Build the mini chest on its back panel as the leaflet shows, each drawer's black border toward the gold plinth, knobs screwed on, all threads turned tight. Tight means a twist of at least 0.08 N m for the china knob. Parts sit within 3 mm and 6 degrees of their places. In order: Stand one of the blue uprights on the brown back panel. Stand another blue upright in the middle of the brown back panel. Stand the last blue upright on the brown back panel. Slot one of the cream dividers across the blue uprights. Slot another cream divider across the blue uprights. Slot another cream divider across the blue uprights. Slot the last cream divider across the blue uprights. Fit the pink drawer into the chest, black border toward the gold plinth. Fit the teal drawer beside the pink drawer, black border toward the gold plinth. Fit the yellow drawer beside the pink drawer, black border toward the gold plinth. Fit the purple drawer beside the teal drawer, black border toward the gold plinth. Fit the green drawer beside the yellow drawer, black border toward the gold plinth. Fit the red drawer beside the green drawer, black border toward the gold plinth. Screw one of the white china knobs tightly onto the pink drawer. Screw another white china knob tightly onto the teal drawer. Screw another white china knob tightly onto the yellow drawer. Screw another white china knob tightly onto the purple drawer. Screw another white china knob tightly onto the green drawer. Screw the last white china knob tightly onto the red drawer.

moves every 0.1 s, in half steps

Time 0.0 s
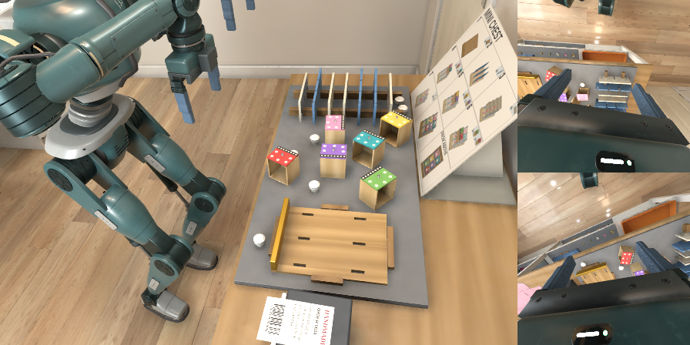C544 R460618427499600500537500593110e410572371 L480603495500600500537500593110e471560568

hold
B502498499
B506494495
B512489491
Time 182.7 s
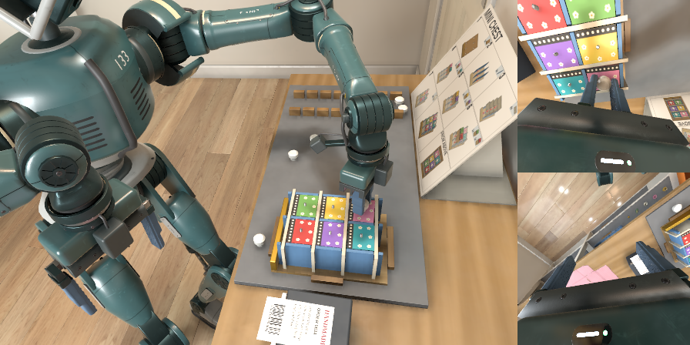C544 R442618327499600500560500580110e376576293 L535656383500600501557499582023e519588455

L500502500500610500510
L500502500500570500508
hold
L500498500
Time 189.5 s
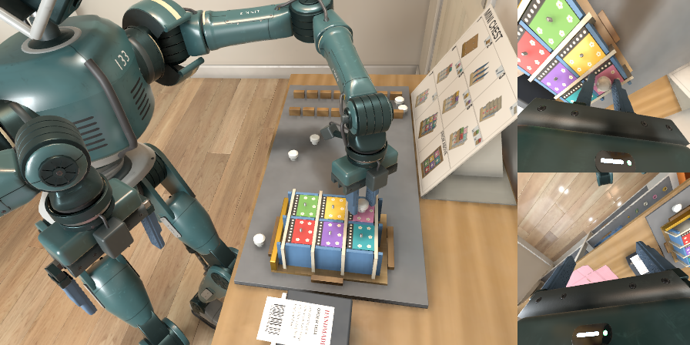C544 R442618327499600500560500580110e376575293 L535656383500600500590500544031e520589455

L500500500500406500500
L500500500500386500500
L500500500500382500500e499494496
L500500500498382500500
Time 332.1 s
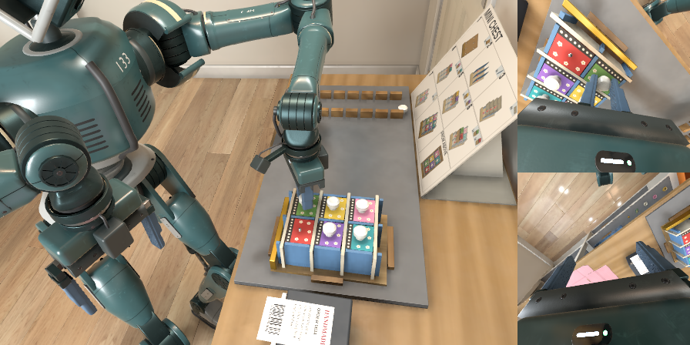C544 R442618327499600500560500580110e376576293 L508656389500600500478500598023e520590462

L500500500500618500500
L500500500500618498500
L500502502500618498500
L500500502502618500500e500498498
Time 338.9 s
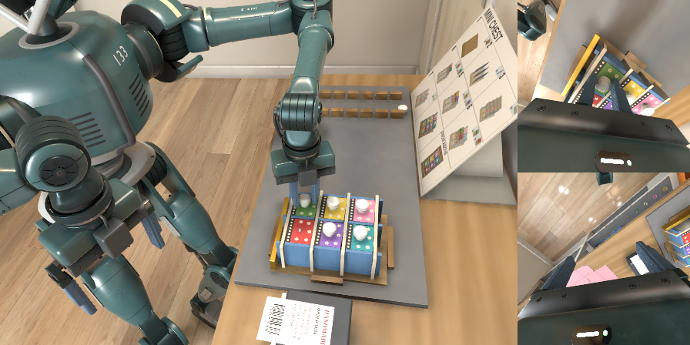C544 R442618327499600500560500580110e376575293 L508656389500600500599500515027e520590462

L500500500500524500500
hold
L500498500500492500500e498492500
L500500500500450500500e500494500
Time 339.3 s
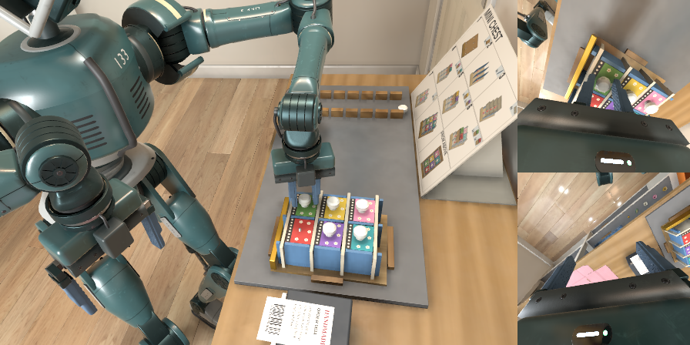C544 R442618327500600500560500580110e376575293 L508656389500600500600500506031e520590462

L500498500500406500500
L502498500500386500500
L500502500500382500500e500500500
L500500500500382500500
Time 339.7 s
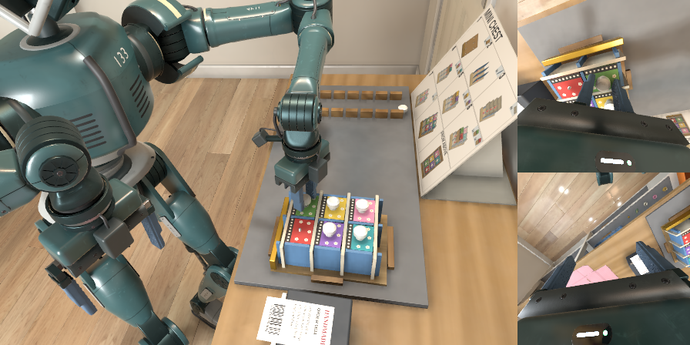C544 R442618327499600500560500580110e376575293 L508656389500600500566500575031e520590462

L500500500500382500500
L500500500500382500500e500496500
L500500500498382500500
L500500500498382500500
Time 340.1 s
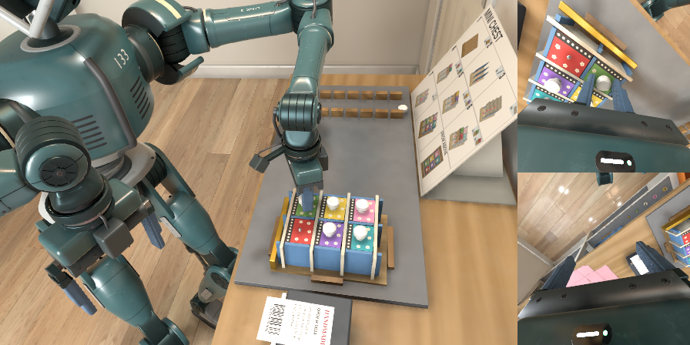C544 R442618327499600500560500580110e376575293 L508656389501600500483500599031e520590462

L500500500500382502500
L500500500500382502500e500494498
L500500500500382500500
L500500500500382500500
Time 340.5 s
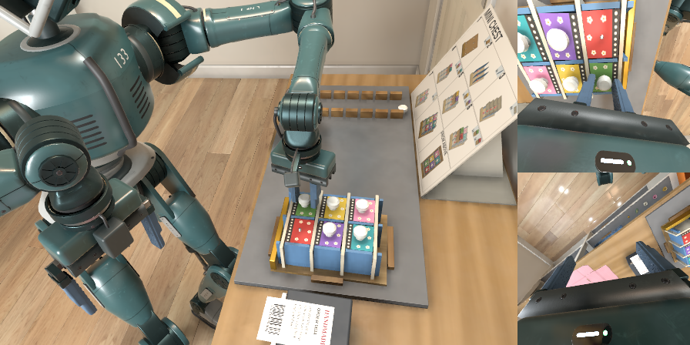C544 R442618327499600500560500580110e376575293 L508656389500600501408500539031e520589462

L500500500500382500500
L500500500500382500500
L498500500500382500500
L500500500500382500500e500496500
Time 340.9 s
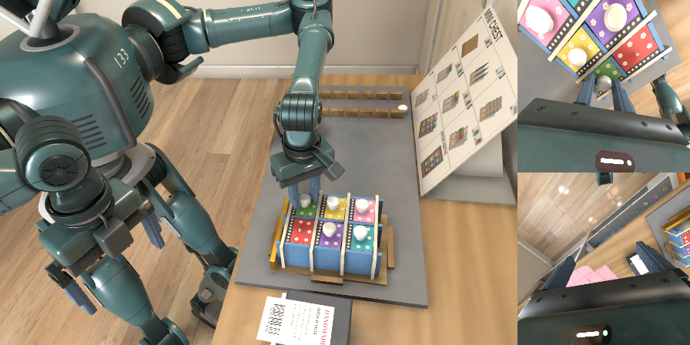C544 R442618327499600500560500580110e376575293 L508656389500600501407500463031e520590462

L500500500500382500500
L500500500500382500500
L500502500500382502500
L500500500500382500500e500498502
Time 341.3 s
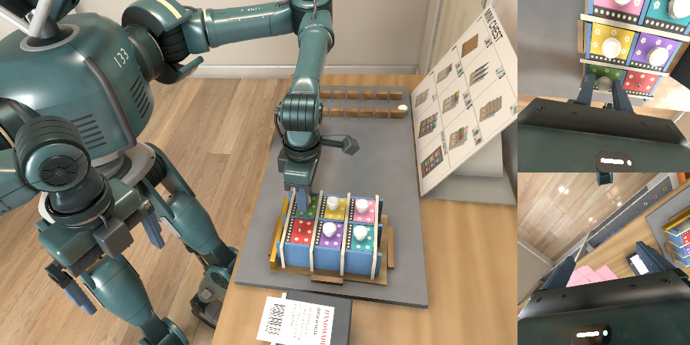C544 R442618327499600500560500580110e376575293 L508656389499600500481500402031e520590462

L500500500500382500500
L500498500500384500500
L500500500500390500485
L500500500500430500500e500496500
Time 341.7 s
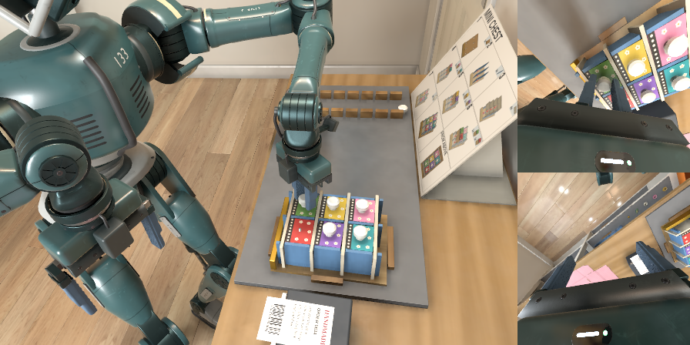C544 R442618327499600500560500580110e376575293 L508656389500600500559500419024e520590462

hold
hold
L500500500500508500500
L500500500500550500500
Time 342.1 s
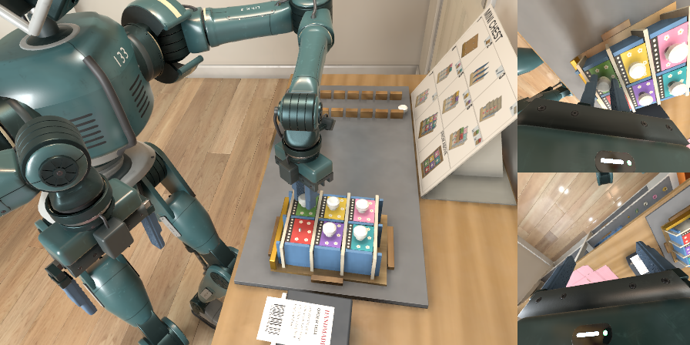C544 R442618327499600500560500580110e376575293 L508656389500600500556500417024e520590462

L500500500500594500490
L500500500500614500500
L500500500500618500500e500498500
L500500500500618500500
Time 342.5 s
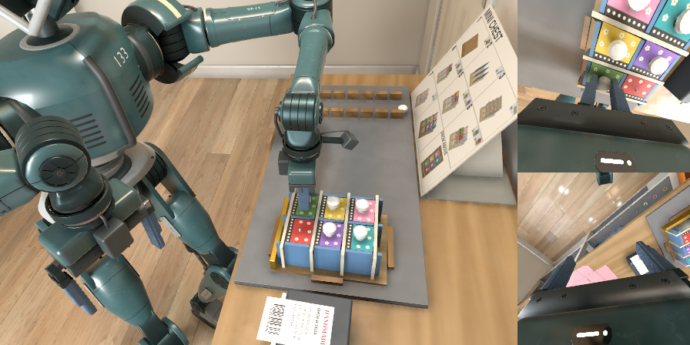C544 R442618327499600500560500580110e376575293 L508656389499600500475500403023e520590462

L498500502500618500500
L498500502500618500500e500498500
L500500500500618500500
L500500500500618498500
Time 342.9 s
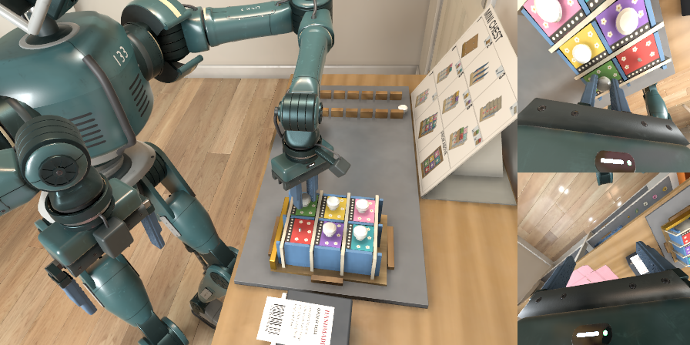C544 R442618327499600500560500580110e376575293 L508656389499600500409500458023e520590462

L500500500500618498500
L502502502500618500500e498496498
L502502502502618500500
L502500502502618498500
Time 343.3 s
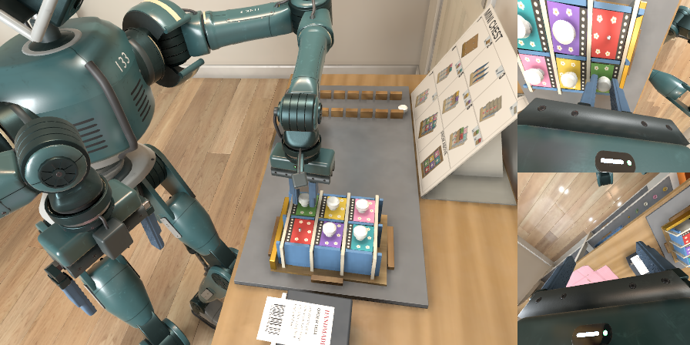C544 R442618326499600500560500580110e376576293 L508656389500600500410500545023e520590462

L502502502500616498500
L500502502500616500500e500494500
L500502500502618500500
L500502500502620500500
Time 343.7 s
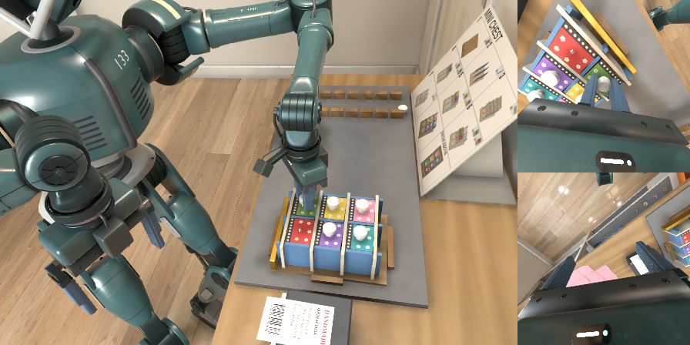C544 R442618327499600500560500580110e376576293 L508656389500600500478500597023e520589462

L500502500500618500500
L500500502500618500500
L500500500500618500500e500498500
L500502500500618500500
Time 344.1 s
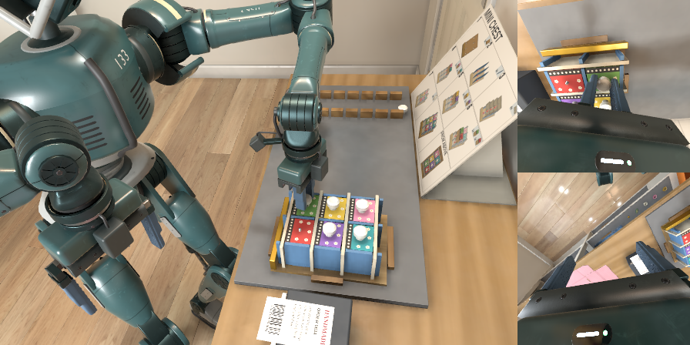C544 R442618327499600500560500580110e376576293 L508656389500600500562500579023e520590462

L500502500500618500500
L500500500500618498500e500498502
L500500500500610500510
L500500500500570500508
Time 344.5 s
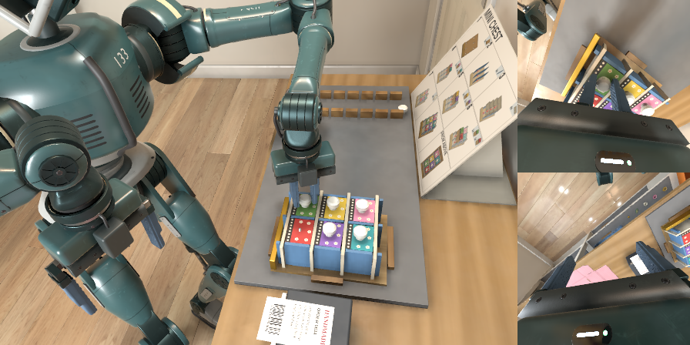C544 R442618327499600500560500580110e376575293 L508657389500600500600500509030e520590462

hold
L500500500
hold
L500500500500500500500
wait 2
L500500500500450500500
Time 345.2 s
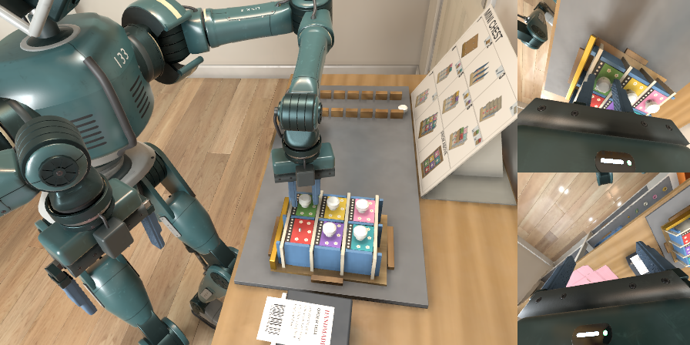C544 R442618327499600500560500580110e376575293 L508657389500600500600500504031e520590462

L500500500500400500500e500496498
L500500500500384500500
L500500500500384500500
L500502500500382502500
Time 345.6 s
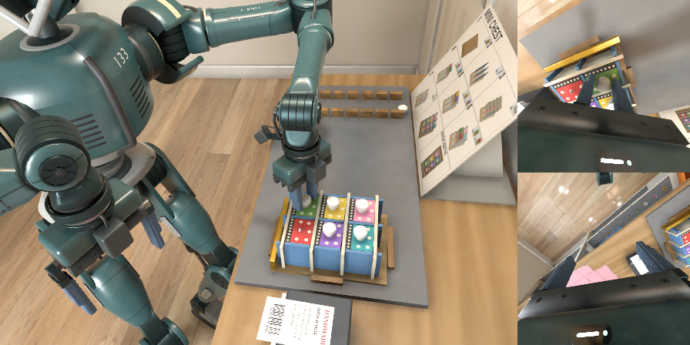C544 R442618327499600500560500580110e376575293 L508657389500600500574500567031e520590462

L500500500500380502500e500496498
L500498500500382500500
L500498500500382500500
L500502500500382500500
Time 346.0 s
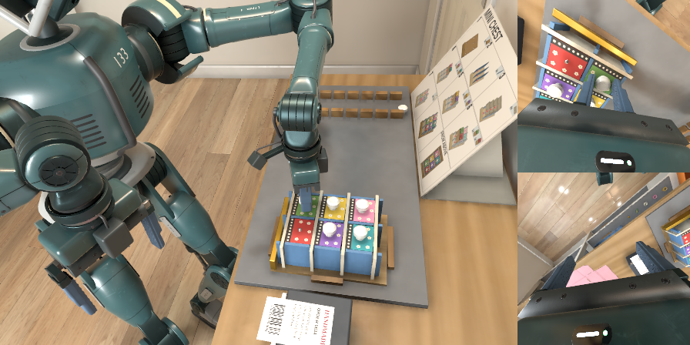C544 R442618327499600500560500580110e376575293 L508656389500600500484500599031e520590462

L502502500500382500500
L500500500500382500500e500496500
L500498500500382500500
L500498500500382500500
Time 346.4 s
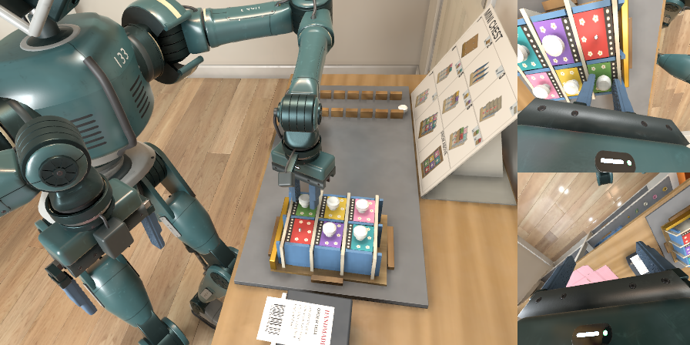C544 R442618327499600500560500580110e376575293 L508656389500600501413500549031e520590462

L500502500500382500500
L500502500500382500500e500498500
L500500500498382500500
L500498500498382500500
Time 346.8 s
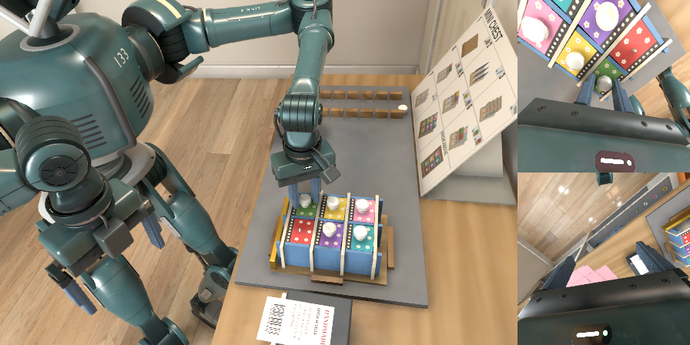C544 R442618327499600500560500580110e376575293 L508657389500600501403500474031e520590462

L498500500500382500500
L500500500500382500500e500498498
L500500498500382502500
L500500500500382502500
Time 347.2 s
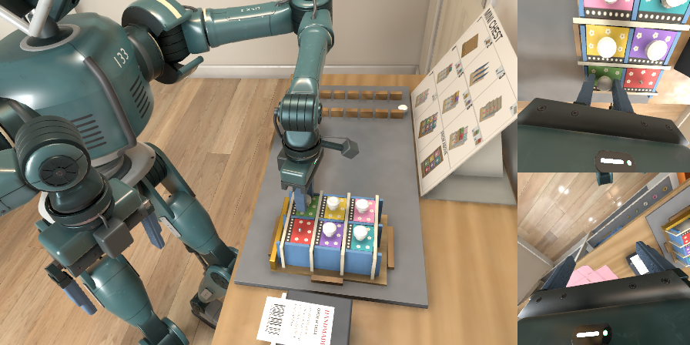C544 R442618327499600500560500580110e376575293 L508657389500600500460500409031e520590462

L500500500500382500500e500498498
L500500500500382500500
L500500500500390500485
L500500500500432500500
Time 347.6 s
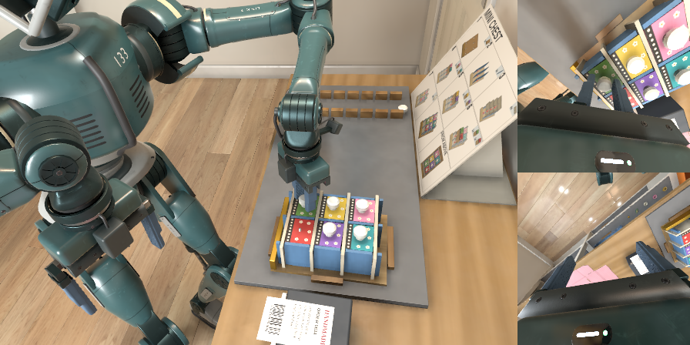C544 R442618327499600500560500580110e376575293 L508657389500600500553500415029e520590462

L500500500500476500500
L500500500
L500500500500508500500
L500500500500550500500
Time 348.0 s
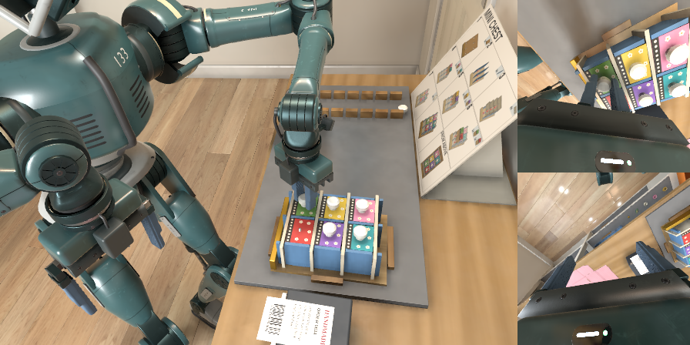C544 R442618327499600500560500580110e376575293 L508657389500600500561500420024e520591462

L500500500500594500490e500496498
L500500500500614500500
L500500500500618500500
L500500500500618500500
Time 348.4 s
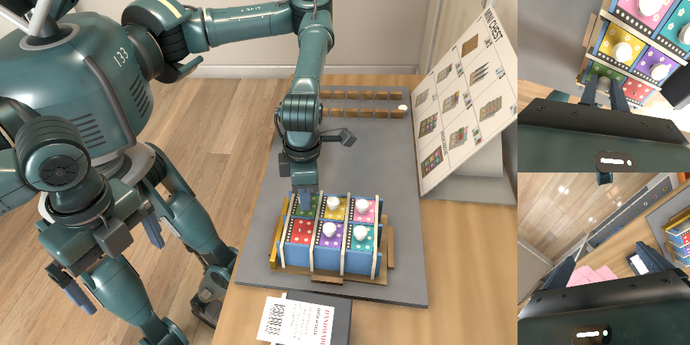C544 R442618327499600500560500580110e376575293 L508657389499600500486500401023e520590462

L500500500500618498500e500496498
L500500502500618498500
L500500502500618500500
L500500502500618500500
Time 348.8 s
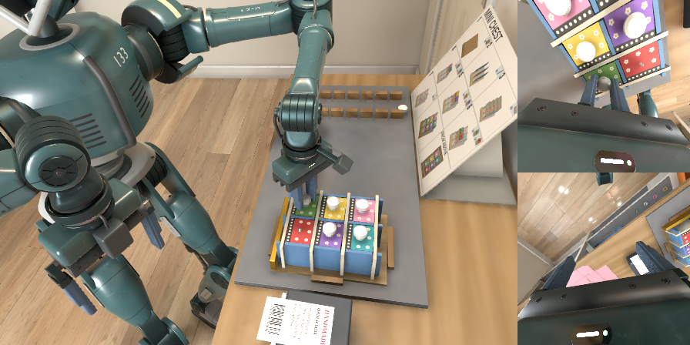C544 R442618327499600500560500580110e376575293 L508657389500600500421500439023e520590462

L500500500502618500500e500494498
L500500500502618500500
L500500500502618500500
L500500502500618500500
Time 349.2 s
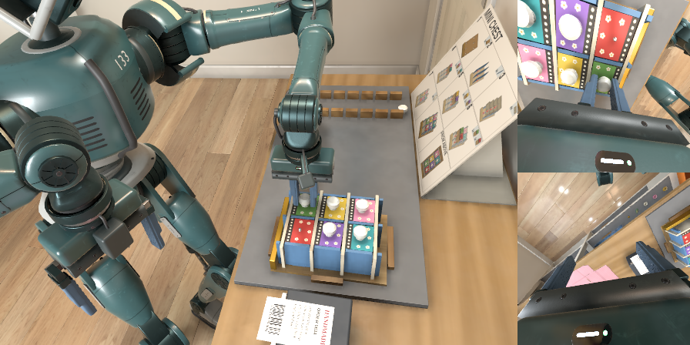C544 R442618327499600500560500580110e376576293 L508657389500600501406500534023e520590461

L500500502500618500500e500496502
L500500500500618500500
L500502500500618500500
L500502500500618500500
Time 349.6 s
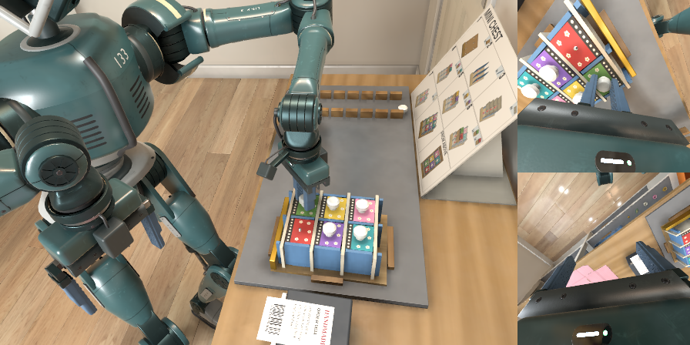C544 R442618327499600500560500580110e376575293 L508657389500600500467500594023e520590462

L500500502500618498500e500496502
L500500502500618498500
L500500502502620498500
L500502500502622500500
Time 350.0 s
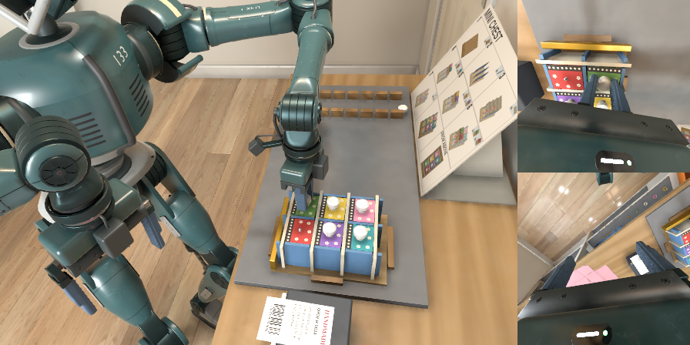C544 R442618327499600500560500580110e376575293 L508657389500600500552500586024e520590462

L500500500502618500500
L500500500500600500500e500498498
L500500500500580500500
L500500500500560498500
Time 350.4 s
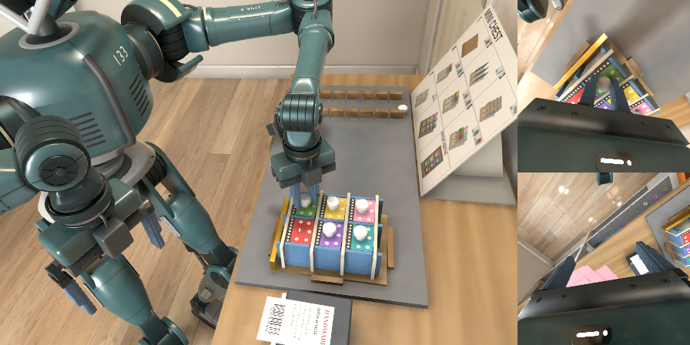C544 R442618327499600500560500580110e376575293 L508657389500600500596500529024e520590462

L500500500500542498500
L500500500500526500500
L500500500500518500500
L500500500500512500500
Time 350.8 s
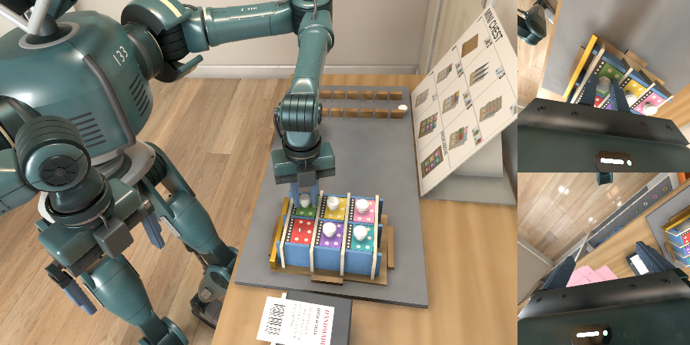C544 R442618327499600500560500580110e376575293 L508657389500600500600500508024e520590462

L500500500500508500500
hold
L500500500500504500500
hold
hold
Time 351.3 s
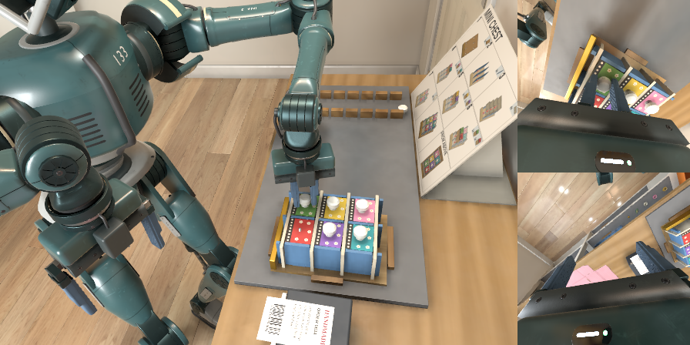C544 R442618327499600500560500580110e376575293 L508657389500600500600500505023e520590462

L500500500500502500510
L500500500500502500508
hold
L500500500500502500500
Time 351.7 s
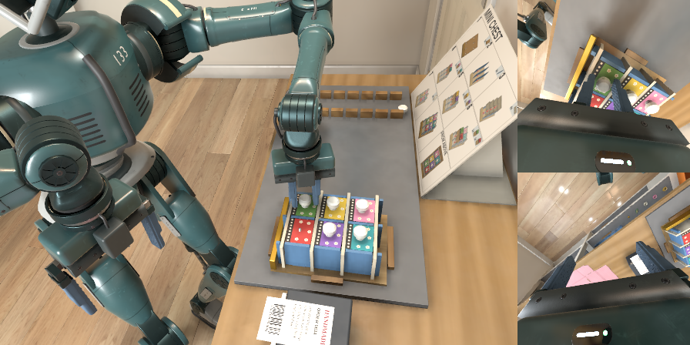C544 R442618327499600500560500580110e376575293 L508657389500600500600500505031e520590462

L500494500
L500482500
L500466500500500500506
L500454502500498500500
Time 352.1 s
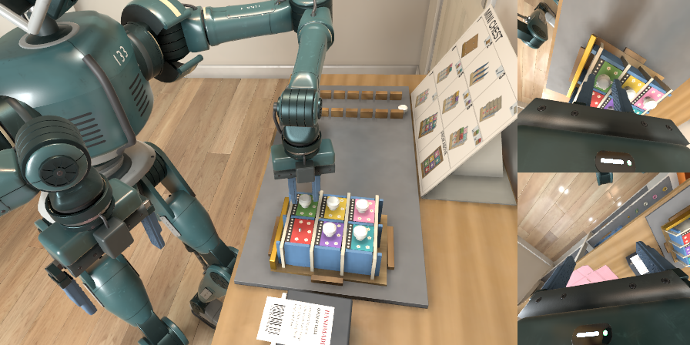C544 R442618327499600500560500580110e376575293 L508653389500600500600500504031e520589462

L505458507500488500500
L512476517500474500500
L524492529500452500500
L536500544500426500500
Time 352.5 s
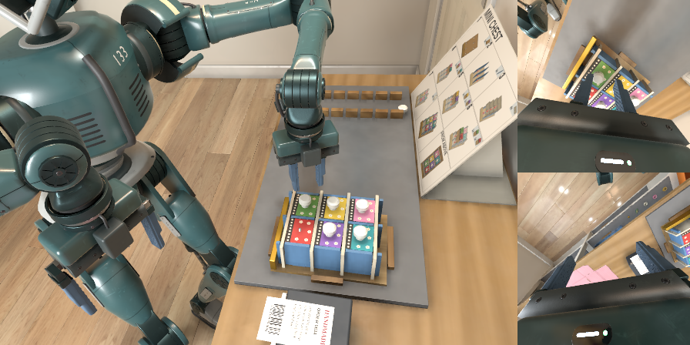C544 R442618327499600500560500580110e376575293 L510647393500600500597500525037e519587467

L543502555500410502500
L546502559500404502500e489500558
L548500558500402500500e487498556
L548498558500400500500e485498554
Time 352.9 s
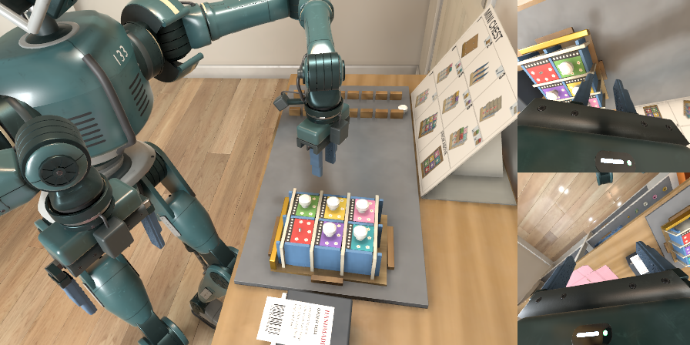C544 R442618327499600500560500580110e376574293 L519647404500600500565500576037e517587480

L548500560500400500500
L548500560500400500500
L548500560500400500500
L548500560500400502500
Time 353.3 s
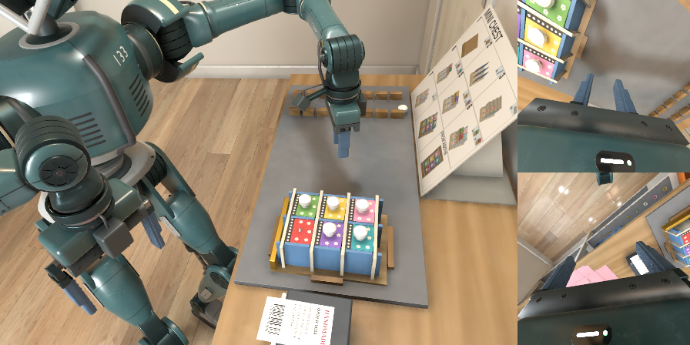C544 R442618327499600500560500580110e376575293 L529647417500600500494500600037e513588491

L548500558500402502500
L548500558500402500500
L548500558500400500500e480498535
L546500561500400500500e482496531
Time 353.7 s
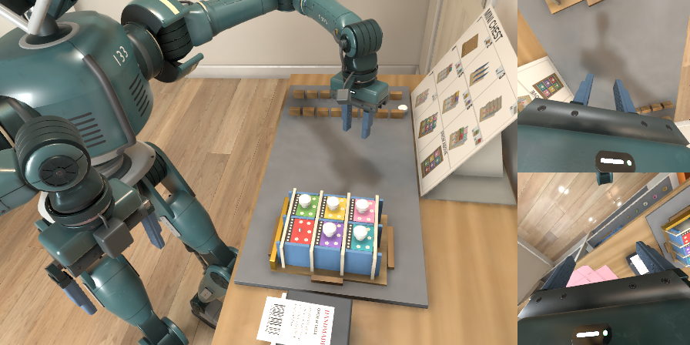C544 R442618327499600500560500580110e376575293 L541647432500600500421500562037e509589499

L548500558500400500500
L548500558500400500500
L548500560500400500500
L548500560500402500500
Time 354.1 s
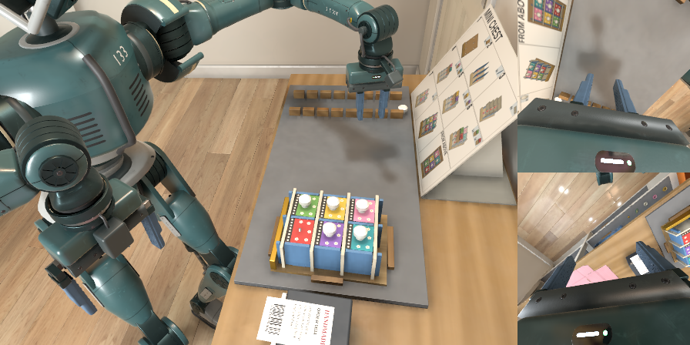C544 R442618327499600500560500580110e376575293 L551647445500600500400500491037e506590504

L546500561500402500500
L546500559500400500500
L548500558500400500500
L548500558500402502500
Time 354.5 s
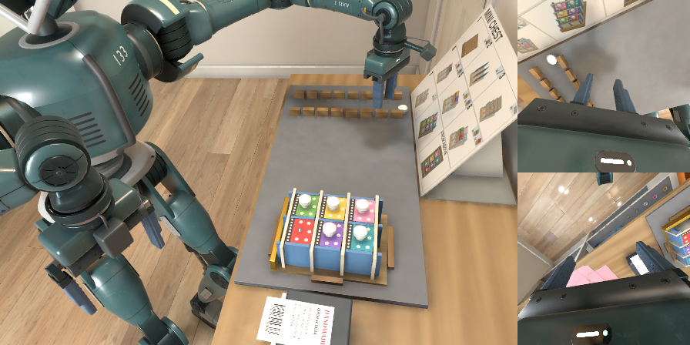C544 R442618327499600500560500580110e376575293 L560647457500600500427500431037e504590506

L548500560500402502500e501494496
L548500558500400500500e503494494
L548498558500400500500e505496491
L548498560500400500500
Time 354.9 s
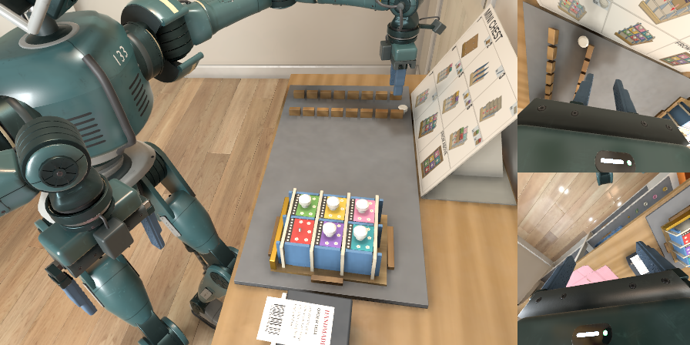C544 R442618327499600500560500580110e376575293 L572647471499600499504499400037e505590505

L545500557502406500500
L539502550502416500500
L529506537500436500500
L519514522500462498500
